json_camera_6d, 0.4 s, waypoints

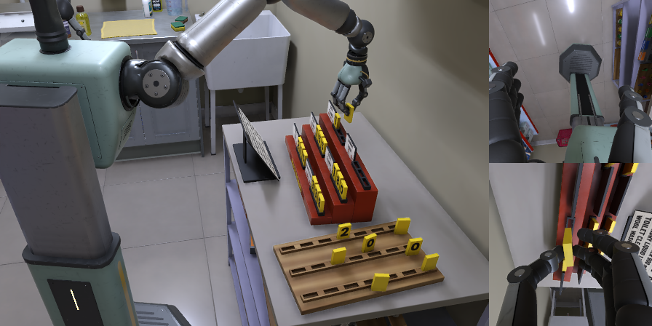R 333 -180 1352, 0 82 57, -95 18 -25, 6, tips 0 -15 145, 23 18 147, 0 9 146, -23 18 147. L -553 -364 1319, 0 82 57, 100 5 -8, 126, tips 0 76 145, 23 -74 147, 0 -74 147, -23 -74 147. Base. Camera 890, 0 -82 -57
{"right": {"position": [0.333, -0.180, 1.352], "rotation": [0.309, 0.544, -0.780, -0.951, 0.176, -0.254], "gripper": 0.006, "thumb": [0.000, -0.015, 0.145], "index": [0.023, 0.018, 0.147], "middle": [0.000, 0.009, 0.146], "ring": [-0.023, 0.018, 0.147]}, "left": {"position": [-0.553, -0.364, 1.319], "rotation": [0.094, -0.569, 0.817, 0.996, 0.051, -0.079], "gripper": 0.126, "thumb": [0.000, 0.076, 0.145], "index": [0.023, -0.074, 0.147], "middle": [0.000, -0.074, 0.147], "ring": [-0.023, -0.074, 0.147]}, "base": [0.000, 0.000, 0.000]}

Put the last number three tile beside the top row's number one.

{"right": {"position": [0.327, -0.162, 1.424], "rotation": [0.089, 0.577, -0.812, -0.996, 0.052, -0.071], "gripper": 0.000, "thumb": [0.000, -0.010, 0.144], "index": [0.023, 0.018, 0.147], "middle": [0.000, 0.000, 0.142], "ring": [-0.023, 0.018, 0.147]}, "left": {"position": [-0.553, -0.364, 1.319], "rotation": [0.094, -0.570, 0.816, 0.996, 0.050, -0.079], "gripper": 0.126, "thumb": [0.000, 0.076, 0.145], "index": [0.023, -0.074, 0.147], "middle": [0.000, -0.074, 0.147], "ring": [-0.023, -0.074, 0.147]}, "base": [0.000, 0.000, 0.000]}
